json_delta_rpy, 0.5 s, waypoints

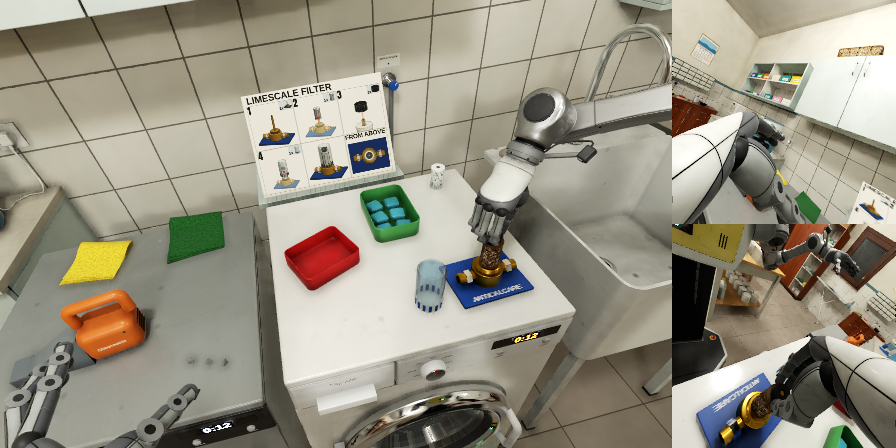R 566 35 141, 0 1 -100, -57 82 0, 20, tips 15 31 134, 24 67 135, 7 69 135, -12 63 131. L 258 571 338, 96 -6 -29, -18 -89 -41, 104, tips 9 10 133, 25 -112 135, 6 -113 135, -11 -113 131. Base. Camera 69 350 663, 75 -1 -66, -10 -99 -10

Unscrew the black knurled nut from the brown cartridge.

{"right": {"position": {"x": 1.8, "y": -1.4, "z": 0.5}, "rotation": {"roll": -0.4, "pitch": 0.1, "yaw": 64.9}, "grip": 0.04, "thumb": {"thumb_x": 0.1, "thumb_y": 15.6, "thumb_z": -4.0}, "index": {"index_x": -1.1, "index_y": -9.3, "index_z": -3.1}, "middle": {"middle_x": 0.1, "middle_y": -8.1, "middle_z": -2.8}, "ring": {"ring_x": 0.0, "ring_y": -1.0, "ring_z": 0.0}}, "left": {"position": {"x": -0.1, "y": 0.2, "z": -0.2}, "rotation": {"roll": 0.0, "pitch": -0.1, "yaw": 0.0}}, "base": {"forward": -0.1, "left": 0.0, "turn_left": 0.0}}
